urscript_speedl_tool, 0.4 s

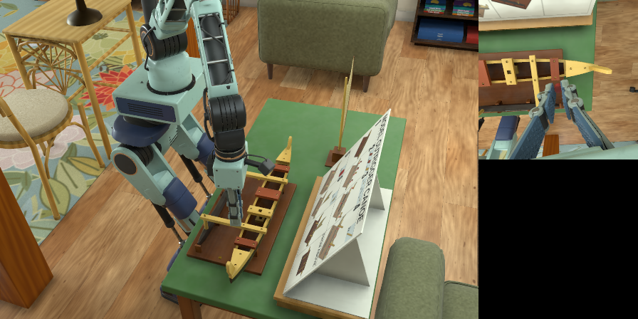R -54 819 784, 0 100 -2, -14 -2 -99, 13. Base. Camera 1001, -4 64 77, 100 6 0

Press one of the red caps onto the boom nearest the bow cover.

speedl(in_tool([-0.181, -0.157, 0.032, 0.00, 0.00, -0.11]), a=5)
rq_move(254)
set_base([0.000, 0.000, 0.000])
